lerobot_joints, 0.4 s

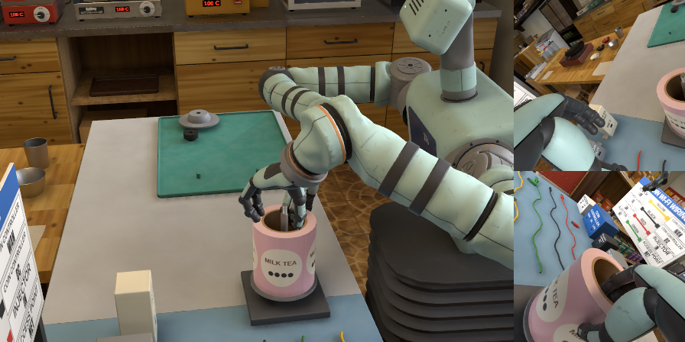R joints 95 31 -66 124 78 -89 91, 380 109 160, 8 11 -99, 64 76 13, 25, tips 13 22 104, 18 62 104, 4 59 105. L joints 40 102 -1 107 146 -89 30, 439 333 303, -9 -15 -98, -86 50 0, 50, tips 13 -8 105, 18 -71 105, 4 -70 105. Torso joints 192. Base. Camera 501 1094 776, -4 -89 -46, -100 5 -1
{"right_j1.pos": 94.7, "right_j2.pos": 31.2, "right_j3.pos": -65.6, "right_j4.pos": 123.9, "right_j5.pos": 78.3, "right_j6.pos": -89.2, "right_j7.pos": 91.4, "right_grip.pos": 32, "right_thumb_x.pos": 13.2, "right_thumb_y.pos": 22.3, "right_thumb_z.pos": 104.4, "right_index_x.pos": 17.7, "right_index_y.pos": 61.7, "right_index_z.pos": 104.4, "right_middle_x.pos": 3.6, "right_middle_y.pos": 59.1, "right_middle_z.pos": 105.1, "left_j1.pos": 40.1, "left_j2.pos": 102.5, "left_j3.pos": -0.6, "left_j4.pos": 107.2, "left_j5.pos": 146.0, "left_j6.pos": -88.5, "left_j7.pos": 29.7, "left_grip.pos": 62, "left_thumb_x.pos": 12.8, "left_thumb_y.pos": -8.2, "left_thumb_z.pos": 104.6, "left_index_x.pos": 17.7, "left_index_y.pos": -70.6, "left_index_z.pos": 105.4, "left_middle_x.pos": 3.5, "left_middle_y.pos": -70.5, "left_middle_z.pos": 105.1, "t1.pos": 191.8, "forward.pos": 0.0, "left.pos": 0.0, "turn_left.pos": 0.0}

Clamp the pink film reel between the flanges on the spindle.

{"right_j1.pos": 99.9, "right_j2.pos": 39.6, "right_j3.pos": -60.1, "right_j4.pos": 128.6, "right_j5.pos": 88.3, "right_j6.pos": -93.0, "right_j7.pos": 94.6, "right_grip.pos": 28, "right_thumb_x.pos": 13.1, "right_thumb_y.pos": 23.6, "right_thumb_z.pos": 104.4, "right_index_x.pos": 17.6, "right_index_y.pos": 57.5, "right_index_z.pos": 105.4, "right_middle_x.pos": 3.6, "right_middle_y.pos": 58.6, "right_middle_z.pos": 105.3, "left_j1.pos": 40.7, "left_j2.pos": 102.4, "left_j3.pos": -1.1, "left_j4.pos": 107.3, "left_j5.pos": 145.9, "left_j6.pos": -88.6, "left_j7.pos": 29.9, "left_grip.pos": 62, "left_thumb_x.pos": 13.1, "left_thumb_y.pos": -7.8, "left_thumb_z.pos": 104.6, "left_index_x.pos": 17.7, "left_index_y.pos": -70.7, "left_index_z.pos": 105.7, "left_middle_x.pos": 3.6, "left_middle_y.pos": -70.5, "left_middle_z.pos": 105.1, "t1.pos": 191.6, "forward.pos": 0.0, "left.pos": 0.0, "turn_left.pos": 0.0}
